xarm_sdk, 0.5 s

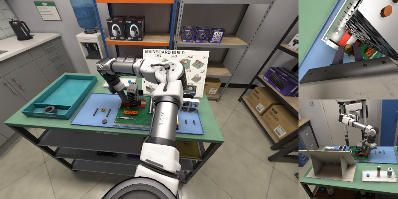R 795 31 59, -9 -28 -96, -81 -54 23, 28. Base. Head -11 43. Camera 251 -16 540, 72 -14 -68, -20 -98 0
arm.set_servo_cartesian([795.1, 31.0, 59.1, 166.6, -10.2, -53.9])
arm.set_gripper_position(220)
base.move(0.0, 0.0, 0.0)
head.move(-11.3, 42.8)

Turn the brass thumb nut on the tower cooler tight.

arm.set_servo_cartesian([795.3, 32.0, 58.3, 164.9, 8.4, 10.6])
